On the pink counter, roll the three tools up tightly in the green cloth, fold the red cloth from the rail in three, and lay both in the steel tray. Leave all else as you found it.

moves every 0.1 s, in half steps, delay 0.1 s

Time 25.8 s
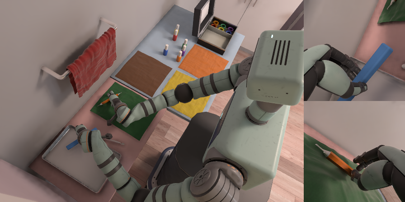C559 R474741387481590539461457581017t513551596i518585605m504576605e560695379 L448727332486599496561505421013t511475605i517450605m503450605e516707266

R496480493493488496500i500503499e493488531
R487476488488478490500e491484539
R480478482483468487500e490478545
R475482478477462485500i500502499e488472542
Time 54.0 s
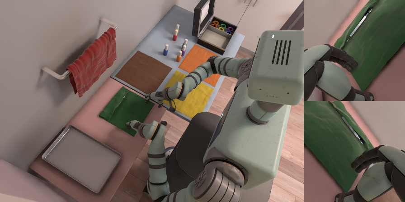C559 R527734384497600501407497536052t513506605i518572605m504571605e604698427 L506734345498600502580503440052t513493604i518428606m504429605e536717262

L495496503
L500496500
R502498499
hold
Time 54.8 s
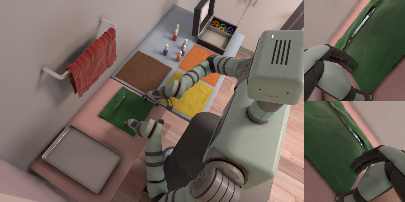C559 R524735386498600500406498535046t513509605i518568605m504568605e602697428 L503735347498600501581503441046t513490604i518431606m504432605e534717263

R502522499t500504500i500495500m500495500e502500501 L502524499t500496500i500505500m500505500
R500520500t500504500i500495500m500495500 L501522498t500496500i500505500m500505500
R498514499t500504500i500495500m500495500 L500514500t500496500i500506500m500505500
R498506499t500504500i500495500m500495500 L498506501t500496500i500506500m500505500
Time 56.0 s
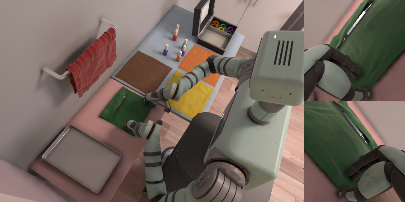C559 R523739386497600501406497535022t512516605i517551605m504550605e602697427 L502739348498600502580503441023t512485605i518451606m504450606e533716262

Rt501509499i500495500m500495500 L495506503t501491499i500507499m500506499
R496506501t501509499i500495500m500495500 L495506503t501490499i500508498m500506499
R496504501t500508500i500494500m500495500 Lt501490499m500506500
Ri500494499m500495500 L496506501
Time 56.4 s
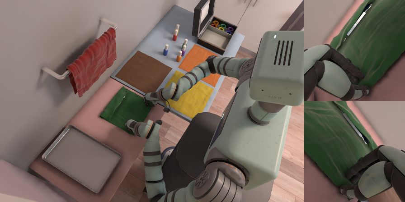C559 R522739386497600501406496535011t512521605i517545606m504544606e602697427 L502739348498600502580503440010t512481605i518459605m504457605e532716263

Rt500508500i500494499m500495500 Lt501492499m500505500
Rt500509499m500495499 Lt501492500
Rt500510499i500497499 Lt500492500
R500506500t500507499i500499500m500498499 Lt500492500
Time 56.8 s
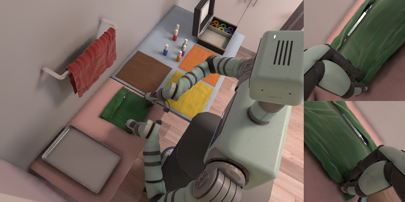C559 R522739386496600501406496535001t513525606i517538604m504540606e601697427 L502739349497600502580504440002t512476605i518461604m504461606e532716263

Rt502523492i498489495m500493496 Lt500490499
Rt505537481i497479488m501488493 Lt500490499
Rt507545472i495474482m502485491 Lt500490499
R498502501 L496504499t502481494i499510496m500506497
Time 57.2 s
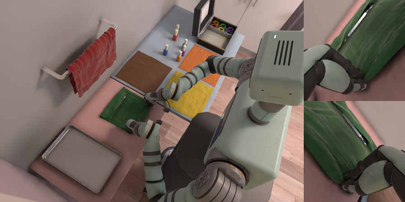C559 R522739386496600501406496535000t513528605i518537604m503535603e602697427 L502739349497600502580504440000t513472606i518460605m504461606e532716263

R495498503 L496500501t504466483i497520488m501511493
R493486504m501493495 L491490502t507455470i495528481m502515490
R490476506 L489478503
R490470506 L488470505
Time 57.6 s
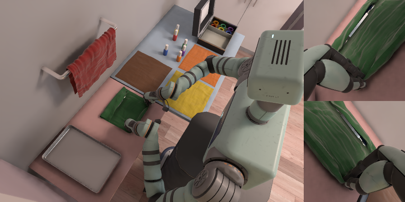C559 R520738387496600501406496535000t512533604i518537604m504532602e601697427 L500738349497600502580503441000t513470605i518460605m503463605e532716263

R490468507 L488468507t506457471
R490474506 L490474506
R493482504 L493482502
R497490503 L496490501
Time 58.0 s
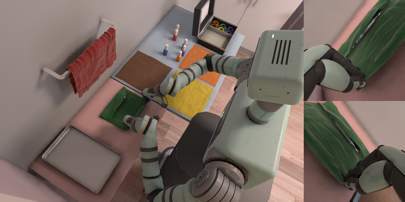C559 R518733388496600501406496535000t512533604i518537604m504532602e599695428 L498733351497600502580504441000t513469605i518460605m504463605e530715267

hold
hold
R495488503 L494488500
R486478506 L484476506
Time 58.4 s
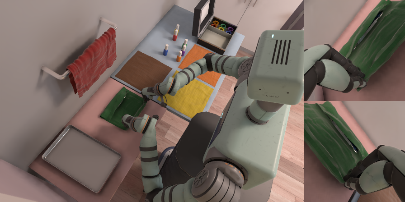C559 R517732389496600501406496535000t512533604i518537604m504532602e598695428 L497732351497600502580504441000t513469605i518460605m504463605e530715267

R473464515e474476511 L473464513
R463452523 L461452520
R453448526 L451450526e458476538
R446452531 L446454529
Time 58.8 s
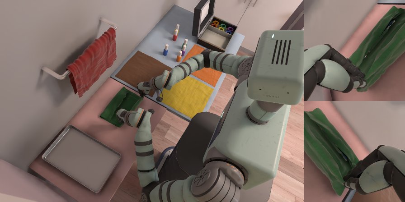C559 R510724392496600501406496535000t512533604i518537604m504532602e593691430 L490724355497600502580504441000t513469605i518460605m504463605e526713273

R441460533 L440462531
R436470536 L437472534501500502500
R434486536501500502500 L435486534
R436500536 L435500534501500502500
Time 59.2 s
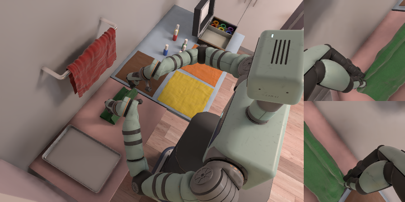C559 R497717400497600501406496535000t512533604i518537604m504532602e584684431 L476717362497600502580504441000t513469605i518460605m504463605e516706282

R438516535501500504500 L439516533503500503500
R443528534503500505500 L442528530
R450536530 L449538525503500505500
R458542526 L456544523
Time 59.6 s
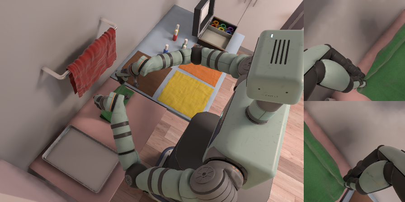C559 R483722407495600502406495535000t512533604i518537604m504532602e577683427 L463722370496600503580505441000t513469605i518460605m504463605e510700287

R466546519 L464546517
R473548515 L472546513500500500500
R480544511500500500500 L481542509499500498500
R490536507499500498500 L488536505499500498500
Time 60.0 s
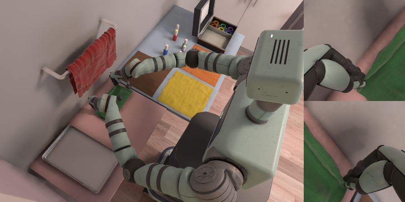C559 R476733411495600502406494535000t512533604i518537604m504532602e572684422 L455733374495600503580505441000t513469605i518460605m504463605e508697290

R495526503499500498500 L493526502499500498500
R499514502 L498516499
R502504501 L501506498
R502500499500500500500
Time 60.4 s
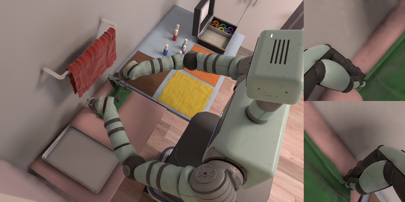C559 R474738412496600501406496535000t512533604i518537604m504532602e570685419 L454738375497600502581504441000t513469605i518460605m504463605e508695293

hold
hold
R500496500t507538475i495476483m501493494 L501498498t506458473i495528481m502513491
Rt505528485i498488492m500503499 L498498499t503469484i497517491m500503496
R500496500t502501498i501509501m498522504 Lt500497497i500491501m500483501
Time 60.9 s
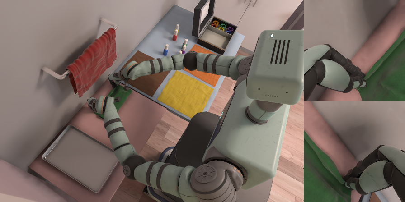C559 R474738412496600501406496535000t512533604i518537604m504532602e570685419 L454738374497600502581504441000t513469605i518459605m503463605e508695293

Rt501478501i500529502m499534504 Lt499519500i500476501m499472502
R500496500t501470502i500529501m499528504 L501494498t499524499i500475500m501473501
R499494502t501473501i499525499m501517500 L500494500t500523500i499477499m502483500
Rt500489500i499510499m501508499 L499494502t500510499i499489499m501491499
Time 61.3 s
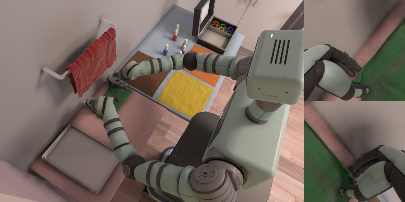C559 R474738412496600501406496535036t513515605i518564606m503563606e570685419 L453738374497600502581504441034t512485605i518438606m503437606e507695293

R500494500i499502500 L499494502i500496500
R498488499501500498500t500501500 L500488500498500499500
R501480498499500498500i500499500e489484503 L501480498499500498500i500501500
R507470498497500495500t500501500 L505470495497500495500
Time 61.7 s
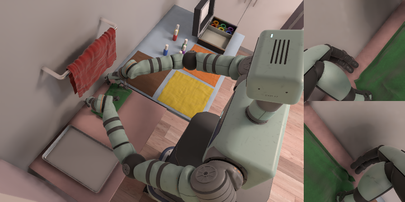C559 R473737412497600501406497535047t513509605i517569606m504568605e569684419 L453737375497600501580503441047t513491604i518431606m503431605e507694294

R516466494496500491500 L513466489494500492500
R533472486494500486500 L527474478491500487500e494498492
R546484484493500481500 L538484469490500485500
R544494483494500484500 L538492469489500487500
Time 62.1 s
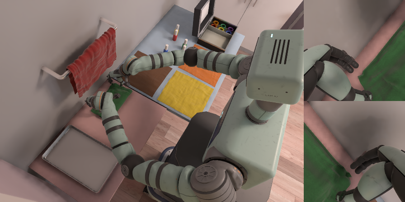C559 R478731411505600497407506535046t513510605i518569605m504569605e570681422 L457731372505600497580494441047t512491604i518432605m503431605e506694293

R535496487495500488500 L530498475491500489500
R521498491498500493500 L518500486
hold
hold
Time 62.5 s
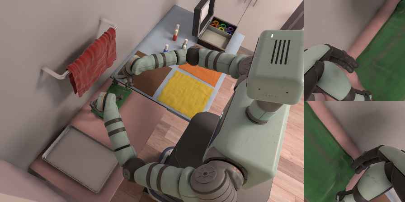C559 R484731409513599495407514535046t513510605i518569605m504569605e572681424 L462731368511599492580486441047t512491604i518432605m503431605e507696291

hold
R502502499t500503500i500497500m500498500 L502502499t500496500i500503500m500503500
R503510497t500505500i500495500m500495500 L502510499t500494500i500505500m500505500
R505520497i500495500 L502520499i500505500
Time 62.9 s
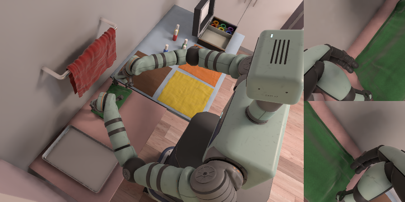C559 R484732409513599495407514535044t513511605i518567605m504568605e572682424 L462732368511599492580486441044t513489604i518433605m503433605e507696291

R505528497t500505500i500495500m500495500 L502528499t500496500i500505500m500505500
R505526497t500504500i500495500m500495500 L503526497t500496500i500505500m500505500
R505522497t500504500i500495500m500495500 L503522497i500505500m500505500
R504512495t500504500i500495500m500495500 L503512497t500497500i500505500m500505500
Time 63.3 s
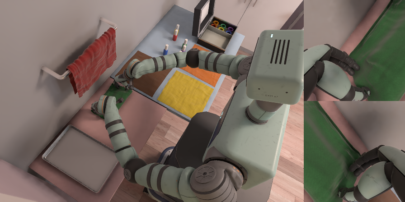C559 R485738408513599495407514535032t513516605i518561605m504561605e573684423 L462738368511599492580486441032t513484604i518439605m503439605e508697291

R503504497t500505500i500495500m500495500 L503504497t500497500i500505500m500505500
R503502497t500505500i500496500m500496500 L505504497t500497500i500505500m500505500
R503502497t500505499i500496500m500496500 Lt500496500i500505500m500504500
R503502497t500505500i500496501m500496501 L504502499i500504500m500504500
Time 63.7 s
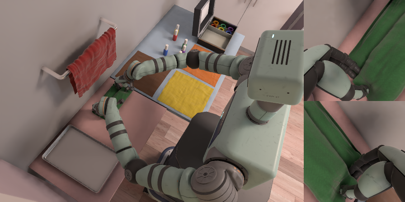C559 R486739408513599495407513535021t513521605i517555605m504555605e573685422 L463739367511599492580487441022t513481604i518446605m503445605e509698290

R505502495t500505500m500496501 L507502498t500496500i500504500m500504500
Ri500496500m500496500 Lt500496500i500503500m500504500
R505502495t500505500i500495500m500495500 L505502497i500503501m500504501
Rt500505500i500495500m500495500 L505500497t500496501i500503501m500504501
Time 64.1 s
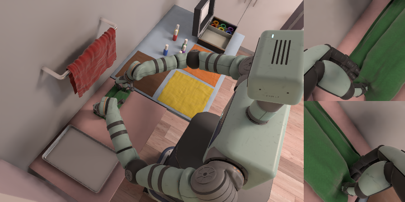C559 R486739407512599495407513535011t513526605i517550605m504550605e574685422 L464739367511599492580486441013t513477604i517452605m503450605e509698290

R505502497t500506500i500495500m500495500 L505500497t500496500i500503500m500504500
Rt500506500i500494500m500495500 L505502497t500495500i500505500m500505500
Rt500507499i500494499m500495500 Lt500493500i500505500m500505500
R502502499t500503499i500493498m500495500 Li500505499m500505500
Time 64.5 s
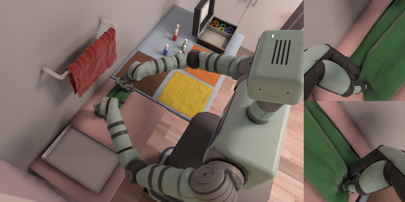C559 R486739407513599495407514535004t512529606i517545606m504545606e574685422 L464739367511599492580486441005t513473605i517456606m503455605e510699290

Ri500497499m500494499 Lt500493499i500506498m500506499
Rt501512497i500493498m500497498 Lt500489497i500507498m500503499
Rt503529488i498483492m500493495 Lt502472488i498517492m501508495
Rt506542476i497474485m501488491 Lt505459477i496526485m501513492
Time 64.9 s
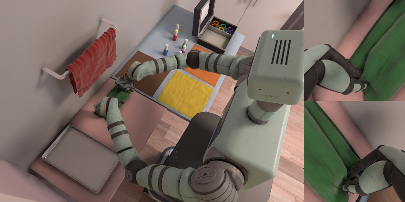C559 R486739407513599495407514535002t512528606i518543606m504542606e574685422 L464739367511599492580486441001t513472606i518458605m503459606e510699290

Rt507544471i496472482m501485490 Lt506456472i495529481m501515491
Rt507543472m502485491
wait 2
R502498499 L502498499
R504492499t507543472 L503492497
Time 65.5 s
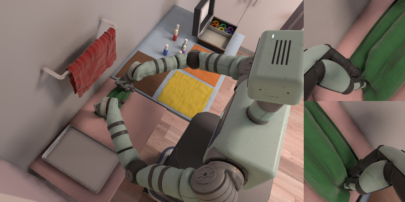C559 R486739406513599495407514535000t512531605i518542605m503543605e574685422 L465739367511599492580486441000t514471605i518458606m504460605e510699290

R507482498 L505482495t506457472m501514490
R509472496 L508472494
R512466495i496472482 L512468493
R512468493m502484490 L512468493
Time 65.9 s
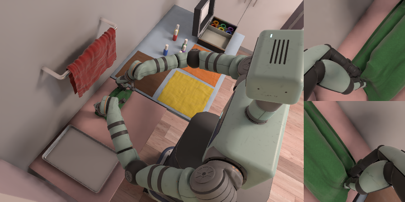C559 R487736406513599495407514535000t512531605i518542605m503543606e575685424 L465736367511599492580486441000t514471605i518458606m503460605e510699289

R510476494 L510476494
R505484495 L505484495
hold
hold
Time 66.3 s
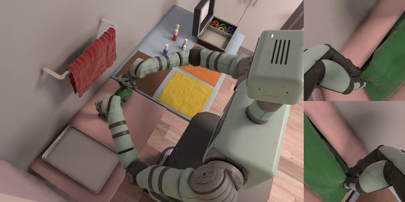C559 R489732405513599495407514535000t512531605i518542605m503544606e576684425 L467732366511599492580486441000t514471605i518458606m503460605e510699289

hold
R502496499
hold
hold
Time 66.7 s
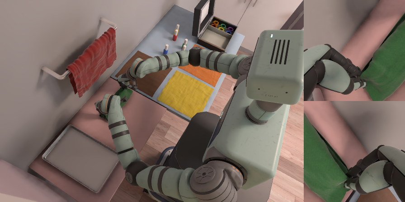C559 R489732405513599495407514535000t511532605i518541605m503544606e576684425 L467732366511599492580486441000t514470605i518458606m503460605e510699289

R507492496 L507490496
R515484490 L517482490
R527474485 L528474483
R536466481 L537468477
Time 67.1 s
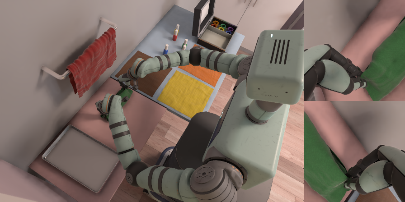C559 R490730404513599495407514535000t511532605i518541605m503544606e576683426 L469730365511599492580486441000t514470605i518458606m503460605e511700288

R544464477 L545466473e511514484
R546468475499500498500e516488519 L547468474499500498500
R545482473498500493500 L544480475497500495500
R537496477498500491500 L539496478493500494500
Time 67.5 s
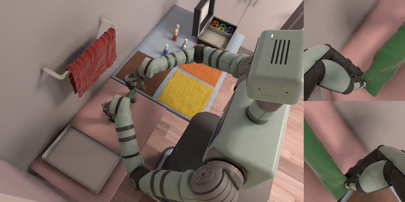C559 R499723400513599495407514535000t511532605i518541605m503544606e581682430 L478723360511599492580486441000t514470605i518458606m503460605e514704284

R522514487497500489500 L525514486492500492500
R505526497495500488500 L505528497491500489500
R483530508495500488500 L483532508493500490500
R469530516496500491500 L469528516496500493500
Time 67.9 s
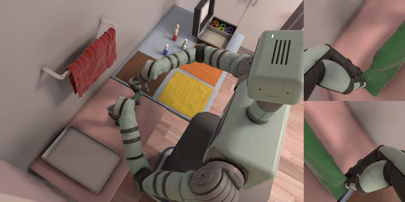C559 R504726397520598492409521534000t511532605i518541605m503544606e582683430 L483726357517598487579478442000t514471605i518458606m503460605e517706285

R461524520 L461524520
R461520520501500502500 L461518520501500502500
R463518521502500507500 L464516519505500505500
R468516518504500509500 L468518518506500508500
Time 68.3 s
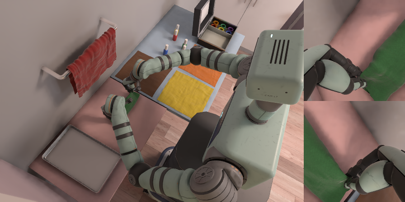C559 R496733401524597491410526534000t511532605i518541605m503544606e576683426 L475732361520597485578475443000t514471605i518458606m503460605e513702288

R475518514505500512500 L475518514507500510500
R483518508505500512500 L483518510507500510500
R490512506503500511500 L490514506508500508500
R495506503504500509500 L496508501507500506500i495530480
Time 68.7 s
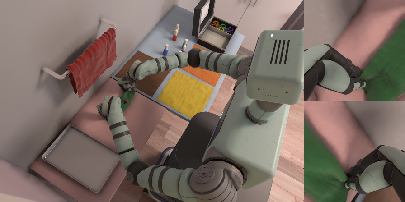C559 R490737405517598494408518534000t511532605i518541605m503544606e575685424 L469737365514598489579482442000t514470605i518458606m503460605e511700289

R500502500
L501500498499500502500
hold
L501500498500500500500
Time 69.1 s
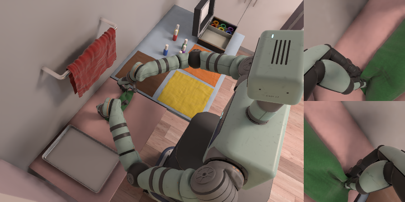C559 R489738405513599495407514535000t511532605i518541605m503544606e576686424 L468738365511599491580486441000t514470605i518458606m503460604e511701288

hold
hold
hold
Rt507537477i497477486m501487492 L501500498t505461477i496526485m501510494
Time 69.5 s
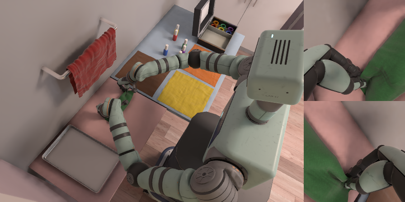C559 R489738405513599495407514535000t511532605i518541605m503544606e576686424 L468738366511599491580486441000t514470605i518458606m503460604e511701288

R500498500t504516492i499496497m500502498 L499498498t501481491i499506496m500494499
Rt502489500i500519501m500514500 Lt499509499i500483500m500477501
Rt502478500i500524500m500522499 Lt499520500i500475500m500475501
R501496498t502472501i499526499m501522499 L502498499t499525500i499473499m500478500
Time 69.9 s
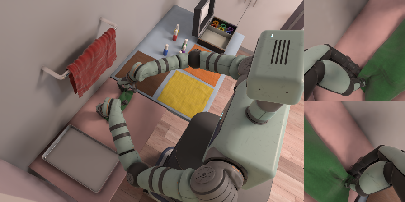C559 R489739405513599495407514535007t512531603i518550606m503552605e576686423 L467738365511599491580486441009t514471604i518451606m503447605e511701288

Rt501482500i499516499m500514499 Lt499516500i499485499
R502494499t500493500i500506500m500505500 Lt500506500m500495500
R502492499t500499500 L501494498i500501500
R501486498501500502500t500501500 L501486498501500502500t500499500
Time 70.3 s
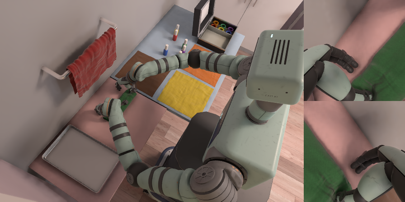C559 R489738405513599495407514535048t513509604i518570605m503569605e576686424 L468738365511599491580486441047t513491604i518430605m503431605e511701288

R502478499501500504500 L502476499503500505500
R507464496504500509500 L507464496506500508500
R514452494506500514500 L512452493509500511500
R520444489507500519500 L520444489512500516500
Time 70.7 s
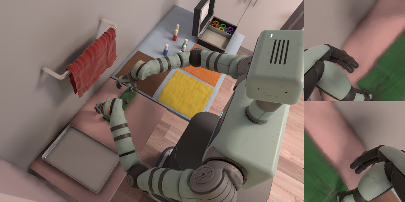C559 R489733405508600497407508535047t513510604i518569605m503569605e577685425 L468733365507600495580491441046t513490604i518432605m503431605e511701286

R524444488509500521500 L525444486514500518500
R522454489507500519500 L522454487512500516500
R515468492504500514500 L515468490509500511500
R508484494 L507484496505500505500
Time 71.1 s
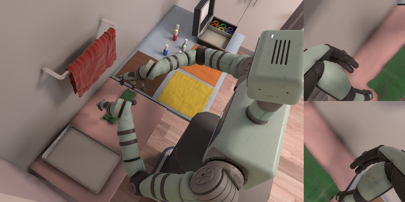C559 R493722403493600502407493535047t513510604i518569605m503569605e583685429 L472722363495600504580507441046t513490604i518432605m503431605e514705281

hold
hold
hold
R502482494501500502500t500501500 L504482495501502502500t500499500i500501500
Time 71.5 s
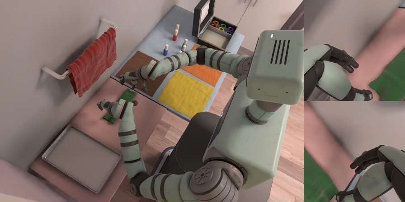C559 R494721403492600503407491535047t513510604i518569605m503569605e584686430 L472721363493600505580509441046t513490604i518432605m503431605e514705280

R504464487503502505500t500506500i500496500m500498500 L505464489503502505500m500501500e492494492
R506440477504502509500t500501500i500499500m500499500 L509440482506502508500e489492487
R507420469504504514500 L511420476509504511500
R508410465506504514500 L511408474511506511500
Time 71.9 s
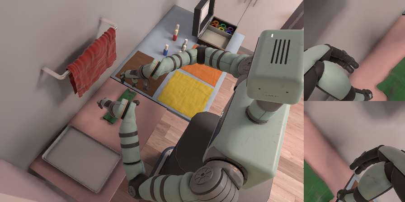C559 R494712399486599505408486536042t513512604i518567605m503568605e584684430 L473712361489599509579514440044t513489604i518433605m503432605e513704278

R509404461508504515500e470480496 L511404474511506513500
R508402463508504517500 L512402472511506513500
R508402465506504516500 L511402474511506513500
R504400470506504514500 L508400479509504513500
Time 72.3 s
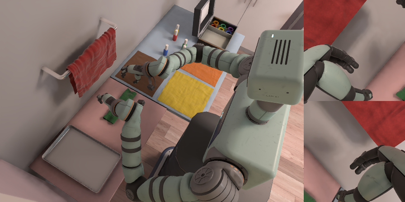C559 R495691392475596510412473538044t513511604i518568605m503568605e578681429 L475691355479596518574527438044t513489604i518433605m503432605e511703276

R500400479505504512500 L502400486507502510500
R492400492504502509500e457454492 L493400496506502508500
R487400503504500507500 L486400504505500505500
R483398510504500507500 L485398510505500505500e460438545
